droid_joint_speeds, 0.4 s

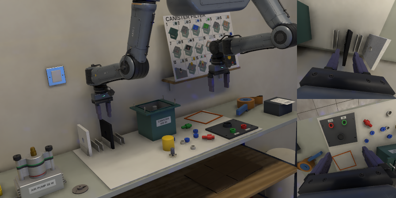R joints -41 5 -5 128 2 -86 5, 195 -230 238, 0 0 -100, 0 100 0, 94. L joints 5 8 13 77 -52 -81 39, 429 326 167, 0 0 -100, -1 100 0, 42. Torso joints 734. Base. Camera -977 865 651, 84 -48 -27, -52 -85 -9

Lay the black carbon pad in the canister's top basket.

[0.00, 0.00, 0.00, 0.00, 0.00, 0.00, 0.00, 0.00, 0.02, 0.14, -0.25, -0.22, 0.24, 0.27, -0.03, 0.56, 0.000, 0.000, 0.000, 0.000]
